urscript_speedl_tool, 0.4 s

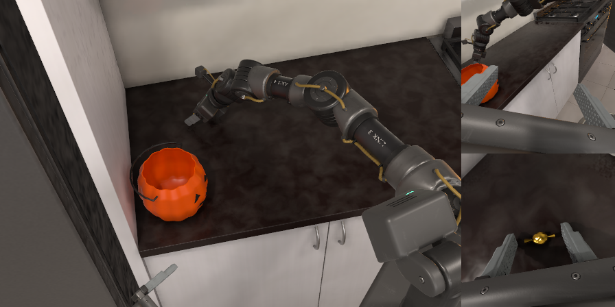R -176 1140 1106, -58 76 30, 46 0 89, 64. L -125 889 417, 57 29 76, 64 42 -64, 110. Camera 1160, -5 77 64, 100 7 0

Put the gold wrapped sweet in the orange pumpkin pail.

speedl(in_tool([-0.003, 0.001, 0.007, 0.00, 0.01, -0.01]), a=5) # right
rq_move(106) # right
speedl(in_tool([0.000, 0.000, 0.000, 0.00, 0.00, 0.00]), a=5) # left
rq_move(0) # left
